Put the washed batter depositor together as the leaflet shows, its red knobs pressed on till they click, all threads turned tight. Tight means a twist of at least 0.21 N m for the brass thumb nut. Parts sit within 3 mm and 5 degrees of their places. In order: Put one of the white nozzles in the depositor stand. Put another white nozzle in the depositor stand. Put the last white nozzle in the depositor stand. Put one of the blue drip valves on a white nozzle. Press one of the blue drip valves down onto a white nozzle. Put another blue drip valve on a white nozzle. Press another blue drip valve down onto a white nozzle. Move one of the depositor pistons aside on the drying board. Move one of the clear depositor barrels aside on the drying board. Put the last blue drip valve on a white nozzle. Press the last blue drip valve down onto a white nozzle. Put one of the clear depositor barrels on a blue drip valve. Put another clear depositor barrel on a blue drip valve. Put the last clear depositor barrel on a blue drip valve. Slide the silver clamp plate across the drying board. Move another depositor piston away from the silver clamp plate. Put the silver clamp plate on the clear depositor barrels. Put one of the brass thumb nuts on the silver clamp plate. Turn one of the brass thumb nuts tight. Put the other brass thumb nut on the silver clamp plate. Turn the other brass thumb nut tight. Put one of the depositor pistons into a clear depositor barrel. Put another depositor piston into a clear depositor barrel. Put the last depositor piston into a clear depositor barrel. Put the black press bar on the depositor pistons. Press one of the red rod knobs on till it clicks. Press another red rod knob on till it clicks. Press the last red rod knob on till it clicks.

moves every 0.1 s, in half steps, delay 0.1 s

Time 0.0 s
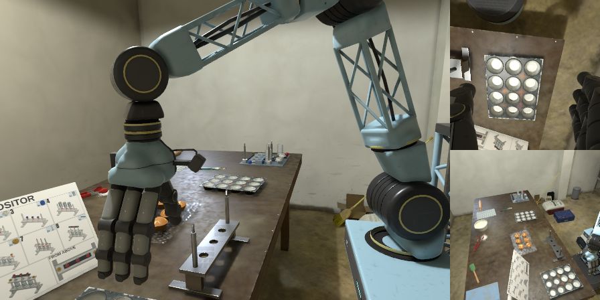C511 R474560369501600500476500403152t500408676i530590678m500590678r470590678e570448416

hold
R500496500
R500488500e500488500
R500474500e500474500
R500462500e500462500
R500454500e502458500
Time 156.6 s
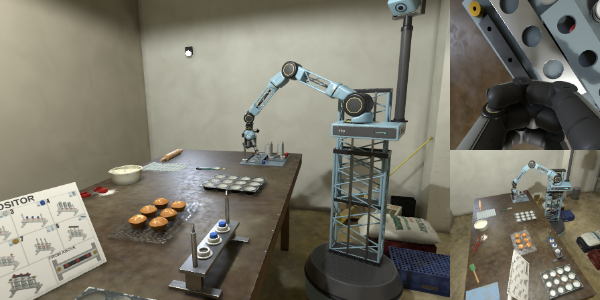C511 R538613830497597526553523419071t500531624i530475619m500625656r470475619e611467770

R500438500t500500502
R500450500t500500499
R500464500t500500498
R500482500t500499500
Rt500500502
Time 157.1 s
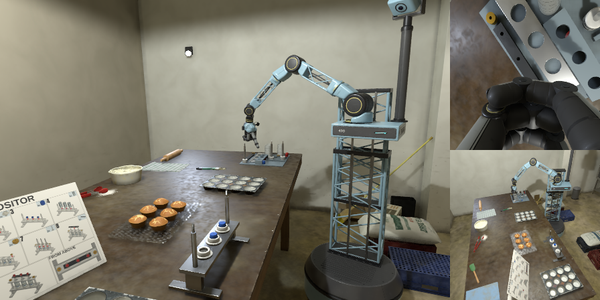C511 R538600830496596526553524419072t500531624i530475619m500626656r470475619e617457767

Rt500500502
Rt500500499
Rt500500498
Rt500500499
Rt500500502e510502512
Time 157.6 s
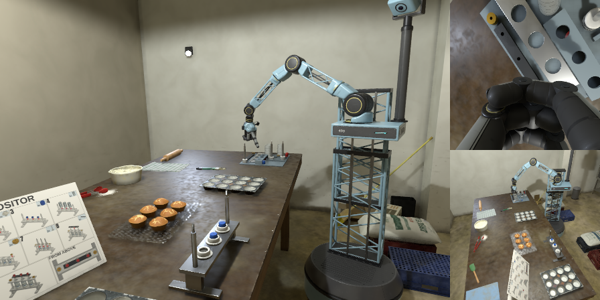C511 R538600830496596526553524419072t500531624i530475619m500626656r470475619e616458768

Rt500500502e516504522
R504500499t500483528i500516533m500463522r500516533e518502520
R508502491497506503500t500440550i500580563m500459522r500580563e513494507
R514504483496510507500i500648529m500464515r500649529e509486496
R519506477494514511500m500481504r500631499e511480494
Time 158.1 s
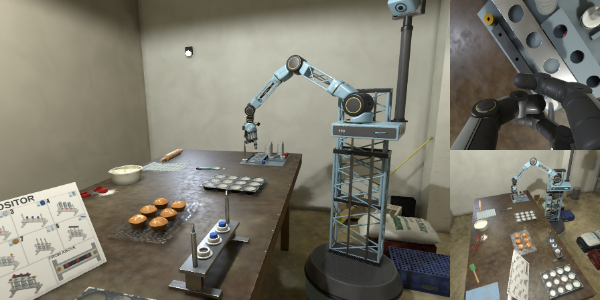C511 R539600829495597525550524417065t500503662i530517675m500591677r470517675e619458771

R524508474493516513500t500458509m500487501e517478497
R524510474493516515500t500455501m500489500
R522510474493516515500t500468498m500489500
R524510474491518512500t500485498m500489500
R524510474491518512500t500500499m500489500
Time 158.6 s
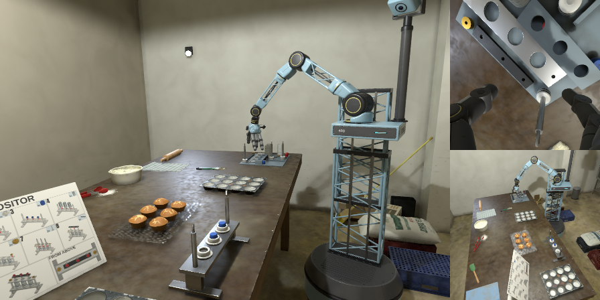C511 R545603822487597521534524409106t500441677i530624657m500570678r470624657e623452770

R524510474491516512500t500507499i500501500m500489500
R524510472493516513500t500509500m500489500
R524510472493516513500t500506500m500489500
R524510472491516512500m500489500
R526510475491516512500t500503500m500489500
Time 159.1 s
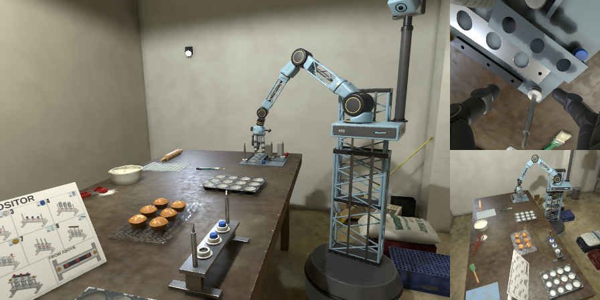C511 R551606815478596517517521404082t500448676i530625657m500553678r470624657e627448769

R526510475491516512500t500506500m500489500
R522510472493516513500t500509500m500488500
R522510472493516513500t500511500m500488500
R524510474493516515500t500511500m500488500
R526510475493516515500t500512500m500495500
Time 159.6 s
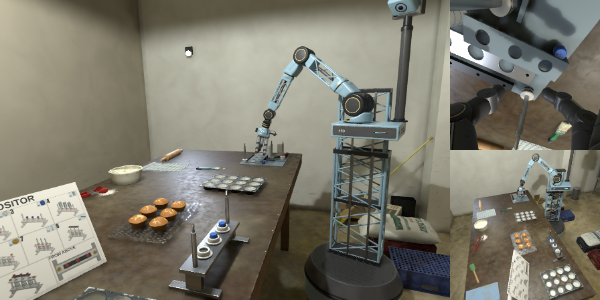C511 R557608808470594515499515401055t500457676i530625657m500535678r470624657e631444769

R524510474491516512500t500512500m500495500
R522510472491516512500t500506500m500496500
R524512472493518513500t500502499m500498499
R526512473493518513500t500511497i500498502m500483495r500498501
R524510472493516513500t500502500i500499500m500499500r500500499
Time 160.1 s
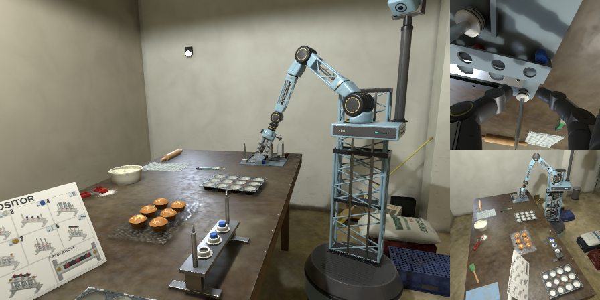C511 R563611800460590515480507402032t500470675i530625657m500525677r470624658e635443770

R524512474493514513500t500510498i500498502m500488497r500498501
R521518478493514513500t500497501i500502498m500507502r500502498e502508511
R514522481494512509500t500497501r500502499e489514506
R509528486495506505500e478518499
R504528493
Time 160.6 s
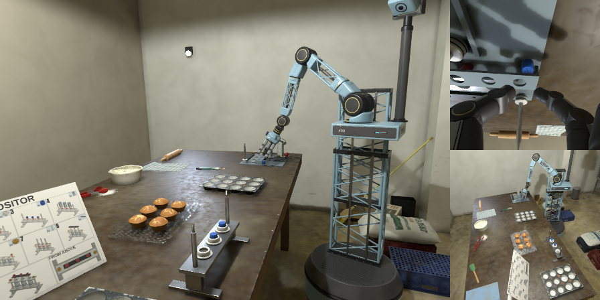C511 R568615795453587515469499405030t500472676i530622659m500525677r470625656e635444772

R502516498
R500504500
hold
R500500500500502500500
hold
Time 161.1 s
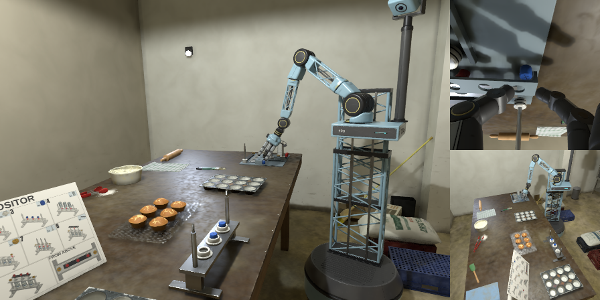C511 R568618795453587514468499405033t500471676i530622659m500527678r470625657e632447772

hold
R500516498e478512495
R500534498e461526492
R498546498502500500500e458536497
R498544500e467538503
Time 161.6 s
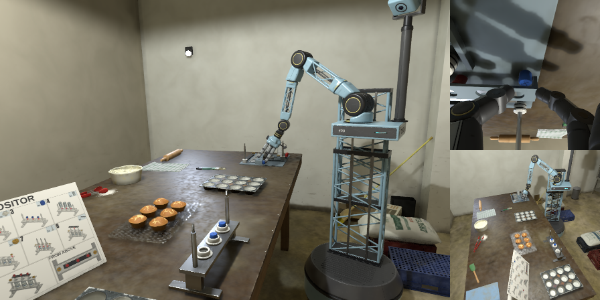C511 R568623794453587514468498405033t500471676i530622659m500527678r470625657e628450771

R498534500e474530505
R496524501e483522504
R494516501e489514502
R495510503e492510500
R498504502
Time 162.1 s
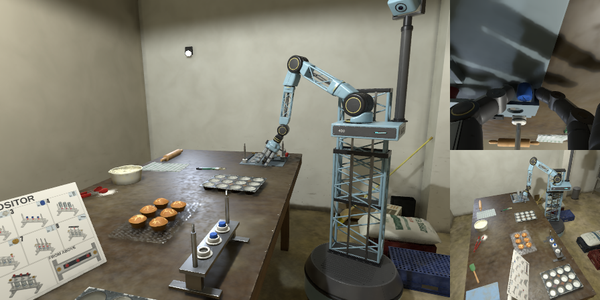C511 R567631794453587515468499405033t500471676i530622659m500527678r470625657e622457773

hold
R498502500
hold
Rt500499500
R496500499
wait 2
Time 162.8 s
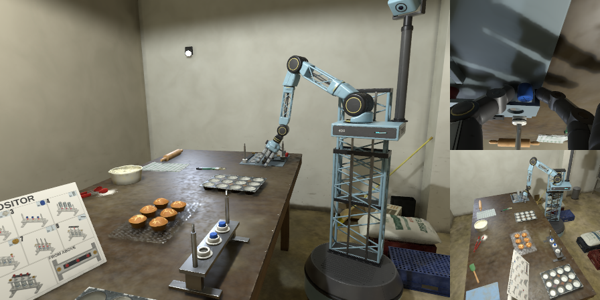C511 R567631795453587516468499405033t500471676i530622659m500527678r470625657e621457772

R498498502t500499500m500500501
hold
hold
Rt500509500i500504496m500501500r500502498
Rm500494500
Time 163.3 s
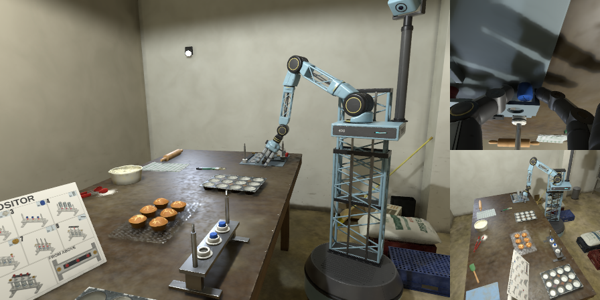C511 R567631795453587515468499405033t500471676i530622659m500527678r470625656e621457772

Rm500494501r500503497
hold
hold
hold
Rt500502500
hold
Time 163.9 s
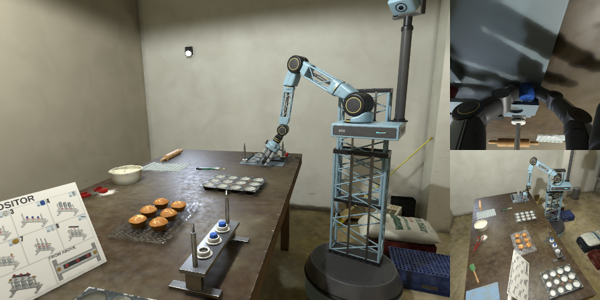C511 R567630794453587515468499405023t500479676i530623659m500525680r470627655e621457772

Rt500503500
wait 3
Rt500501499m500496499
Rt500500498
R504502499
R513502497t500499498
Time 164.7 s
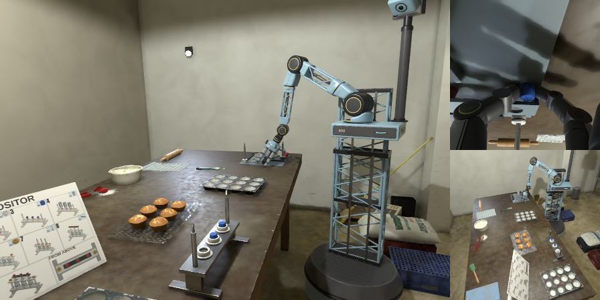C511 R567630794453587515468499405022t500480676i530623659m500525680r470627655e621457773

R517500496t500500499
R520500494t500500501m500496500e497496493
R513500495t500501502m500496500e495498493
Rt500503503m500496500e497498495
Rt500505502m500496500
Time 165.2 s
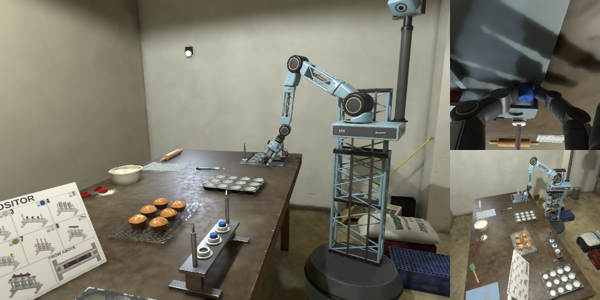C511 R570630793453587515468499405022t500477676i530623659m500523680r470627655e621456772

Rt500506501
Rt500493501m500500499
Rt500493498m500503499
Rt500494497m500505499
Rt500494497m500506500
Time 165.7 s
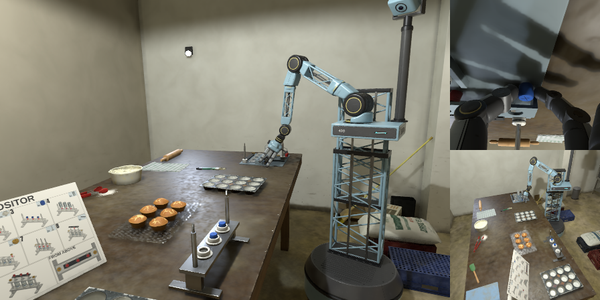C511 R570630793453587515468499405025t500476678i530623659m500524680r470627655e621456771

Rt500493498m500503501
Rt500489500m500502501
Rt500492502m500500502
Rt500496502m500500502
Rm500499501
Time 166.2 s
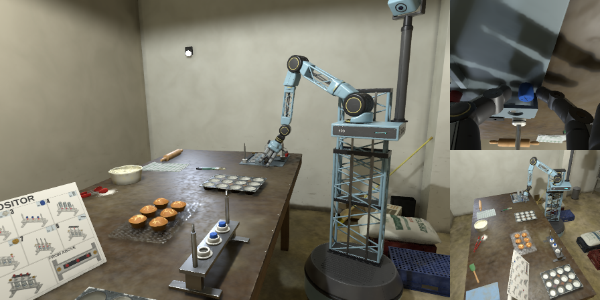C511 R570630793453587515468499405040t500465676i530623659m500528680r470627655e621456771

hold
hold
R500486502500500498500t500508499m500499497r500498502
R498472502499500496500t500504499m500503496
R496468499497500487500t500503499m500503497
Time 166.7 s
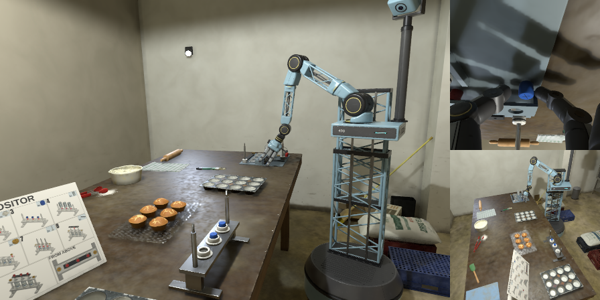C511 R570628794453587515468499405036t500467677i530623659m500526680r470626656e622455771

R496472499492500478500
R492476500490500471500
R493480503489500467500
R493480503489500465500
R493480503487500465500
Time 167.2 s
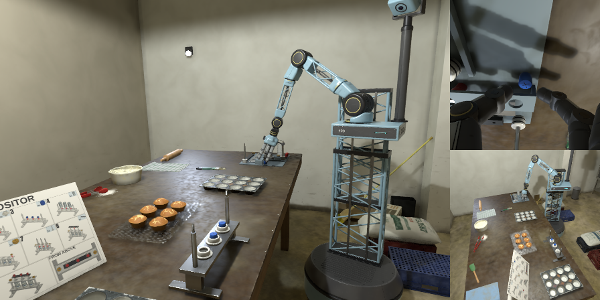C511 R569622793474596508468499405038t500468676i530623659m500529678r470625657e627449770

R493484503488500469500
R493486503491500474500e491514506
R494490499492500480500e481510494
R497494497495500487500
R500498500497500493500
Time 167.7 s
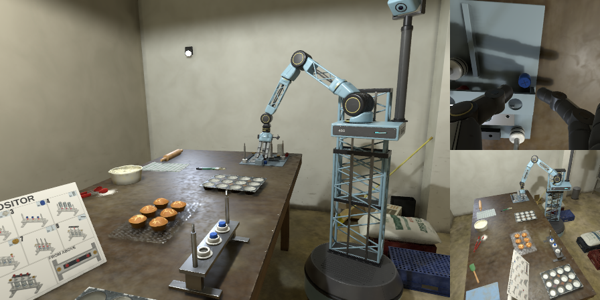C511 R568619793498600499468499405038t500468676i530623659m500529678r470625657e628451772

hold
hold
hold
R500512500e483508492
R498528500e472516488
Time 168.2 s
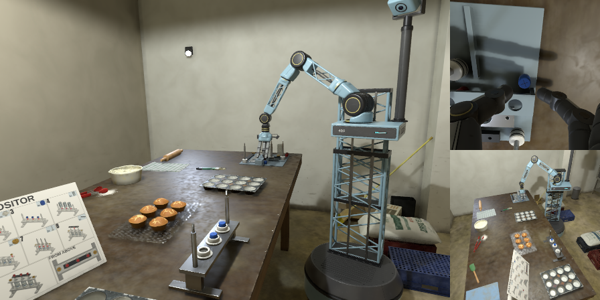C511 R568619794500600499468499405038t500468676i530623659m500529678r470625657e627451772

R496538499e470526496
R498542500500500498500
R502536502
R500526502
R500514500
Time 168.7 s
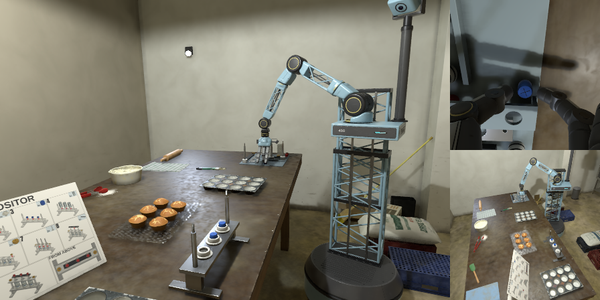C511 R568629794501600499468499405038t500468676i530623659m500529678r470625657e619458772

hold
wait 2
Rt500502500i500502498m500499501
Rt500506500m500496501
Rt500509500m500492500
Rt500507500m500490500
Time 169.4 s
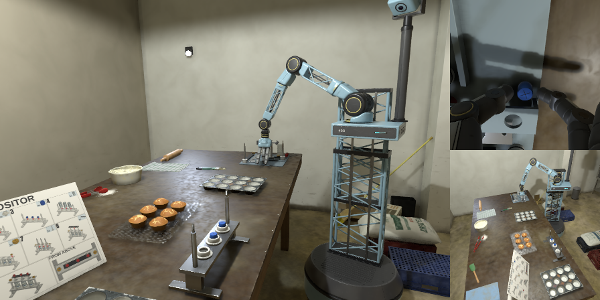C511 R568629794500600499468499405035t500470676i530622659m500528678r470625657e619459772

Rt500505500m500494500
Rt500501500m500499500
Rt500507498i500501499m500489496r500498502
Rt500514495i500498502m500478491r500494505
R500496500t500520492i500494505m500471487r500491508
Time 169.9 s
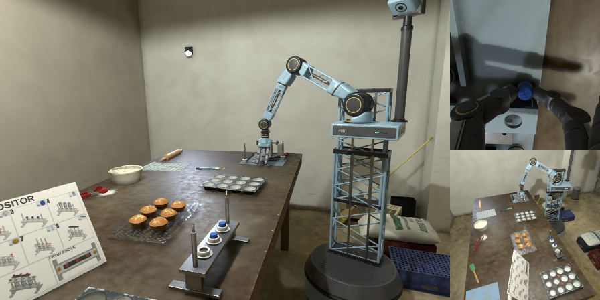C511 R568629794500600499468499405021t500476676i530621661m500521678r470624658e619459772

R500480500t500519492i500492506m500473487r500492506
R498462498t500520492i500492506m500471487r500492506
R493444494i500494505r500492506
R484434488500498500500i500493505r500492505
R467428481500494500500i500496503r500492505
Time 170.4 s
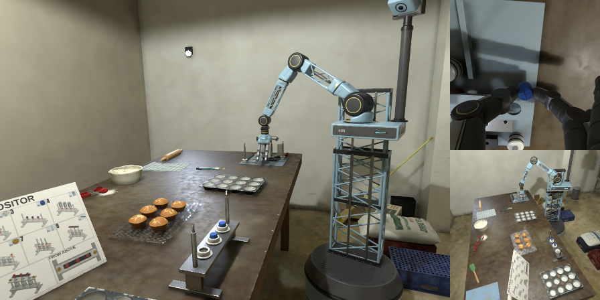C511 R567620793500600499468499405019t500478675i530611668m500520678r470611668e622454770

R451428469500490500500
R439432460498488500500r500494504
R433434459500488500500
R433436459500488500500
R431434457500488500500r500500499
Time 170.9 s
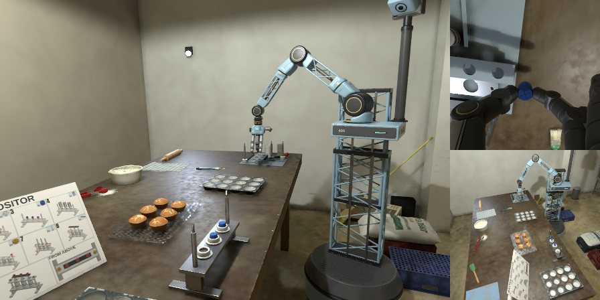C511 R552602784500600499478499403019t500478675i530608671m500520678r470602674e623445762

R433434457498488498500
R431434457500488500500t500519493r500500499
R431436459500490500500r500496502
R433438457500490500500r500494503
R442446463500490500500
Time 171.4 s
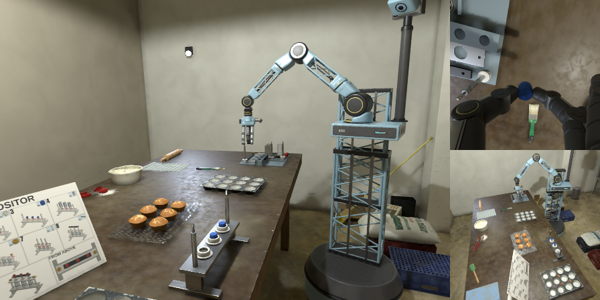C511 R534584773501600499488499401019t500478676i530608671m500520678r470599674e620441753

R453454472500490500500
R466466478
R475476484500496500500
R486488491
hold
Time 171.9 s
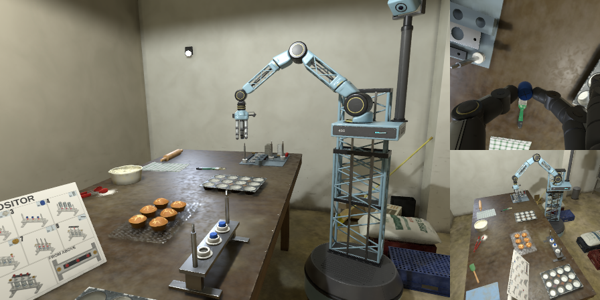C511 R524575767501600499495499400019t500478676i530608671m500520678r470596676e617440748

hold
R502500500500500502500
hold
hold
hold
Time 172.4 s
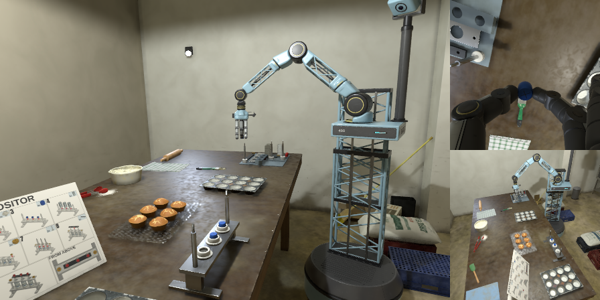C511 R523575767500600499495499400019t500478676i530608671m500520678r470596676e617440748

B503500502
B510500506
B517500512
B524500517
B531501521
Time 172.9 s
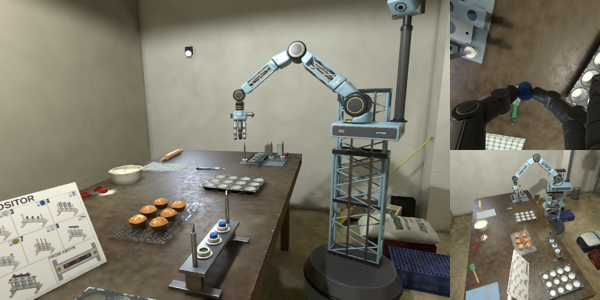C511 R519575758500600499497499400019t500478676i530608671m500520678r470596676e615440744

R500498498 B537501525
B543501528
B549501531
B554502535
B559502539
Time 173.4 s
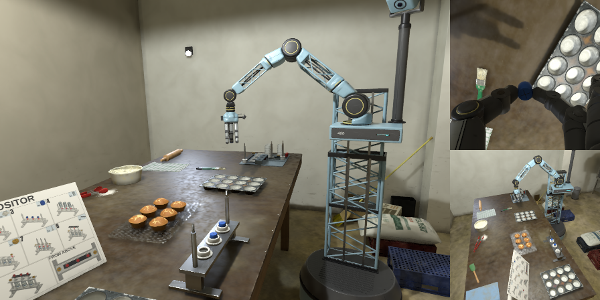C511 R501575715500600499509499400019t500478676i530608671m500520678r470596676e597440710

R499500496 B563502541
B567503543
B570503546
B572503545
B573503546
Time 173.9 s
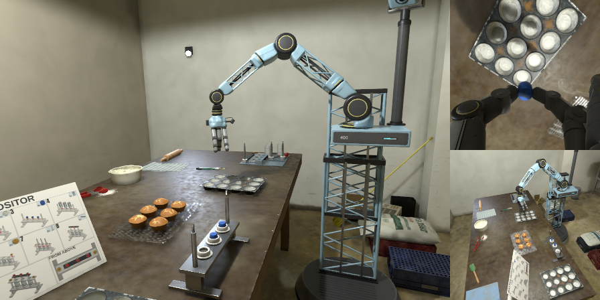C511 R486575657501600499523499403019t500478676i530608671m500520678r470596676e582440672

B574503548
B574503548
B573504548
B572504548
B570503544
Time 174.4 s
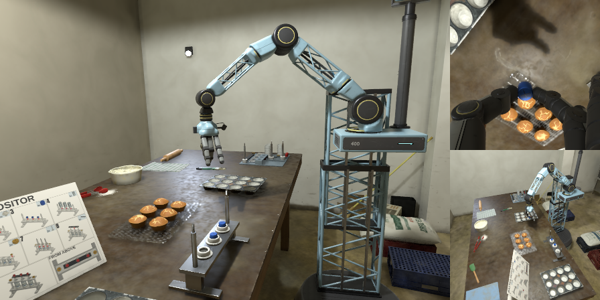C511 R478575584501600499540499409019t500478676i530608671m500520678r470596676e571440617

B568503542
B564503542
B560503539
B556502535
B551502532
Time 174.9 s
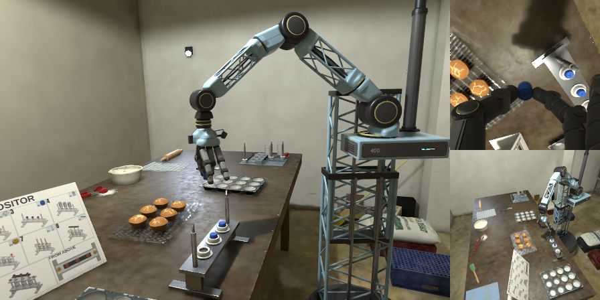C511 R483575521501600500554499416019t500478676i530608671m500520678r470596676e569440566

B546502529
R502498502 B540501525
B533501520
B526501517
R499500504 B519501513
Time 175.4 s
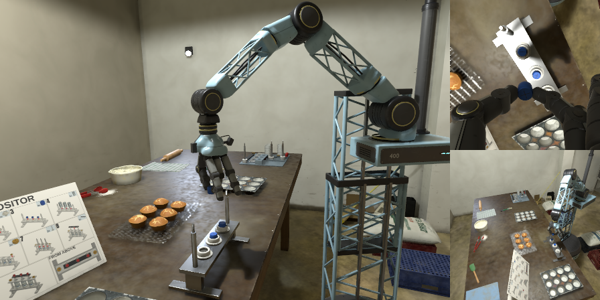C511 R491575482501600500562499422019t500478676i530608671m500520678r470596676e573440533

B512501507
B505501504
hold
hold
hold
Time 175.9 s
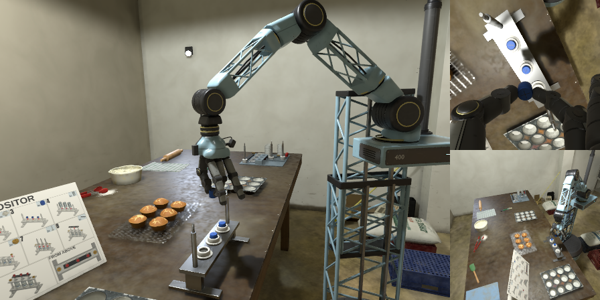C511 R492575476501600500563499422019t500478676i530608671m500520678r470596676e574440525

R497514487500498500500 B500500500
R491532474500496500500
R486550458500494500500
R483560447500490500500
R482572439500488500500
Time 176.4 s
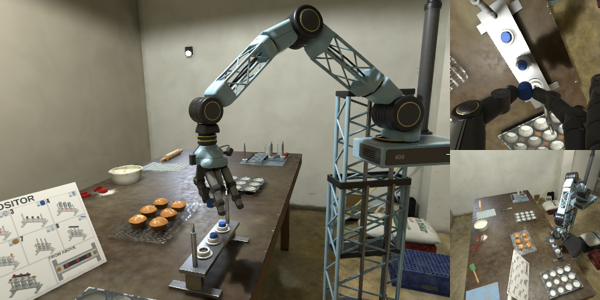C511 R490582469501600500566499425019t500478676i530608671m500520678r470596676e570445522

R481576435500490502500
R482572441500492502500
R486562452500492502500
R491548474500494502500
R497536487
